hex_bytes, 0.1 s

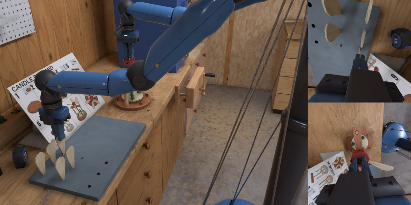R -133 440 1265, -1 100 0, 96 1 -27, 14. L -365 589 828, 0 100 0, -95 0 32, 3. Base. Camera 692, -1 48 88, 100 3 0

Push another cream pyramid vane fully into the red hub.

800800800800800800FF27FB7FD773800800800FFF800800800
